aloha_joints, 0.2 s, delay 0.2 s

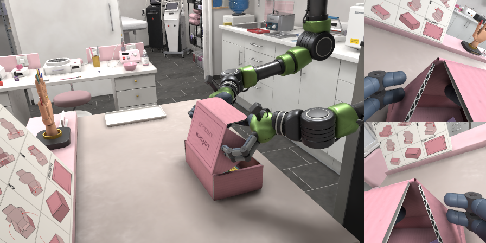R joints 1 -11 92 91 -56 21, 562 -94 153, 88 29 -37, 17 -93 -33, 46, tips 0 -32 129, 12 30 130, -12 32 130. L joints -3 -11 92 92 -51 20, 562 78 153, 89 -28 -37, -16 -93 32, 46, tips 0 32 129, 12 -31 131, -12 -31 131. Torso joints 779. Base. Camera 862 741 527, -27 -88 -39, -95 31 -5
[-0.051, -0.199, 1.607, 1.602, -0.898, 0.358, 0.36, 0.000, 0.032, 0.129, 0.012, -0.031, 0.131, -0.012, -0.031, 0.131, 0.015, -0.194, 1.605, 1.587, -0.979, 0.369, 0.36, 0.000, -0.032, 0.129, 0.012, 0.030, 0.130, -0.012, 0.032, 0.130, 0.779, 0.000, 0.000, 0.000]

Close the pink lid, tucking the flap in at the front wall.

[-0.049, -0.181, 1.602, 1.567, -0.937, 0.407, 0.36, 0.000, 0.032, 0.129, 0.012, -0.030, 0.131, -0.012, -0.030, 0.130, 0.019, -0.173, 1.598, 1.548, -1.031, 0.419, 0.35, 0.000, -0.032, 0.129, 0.012, 0.030, 0.130, -0.012, 0.029, 0.130, 0.779, 0.000, 0.000, 0.000]
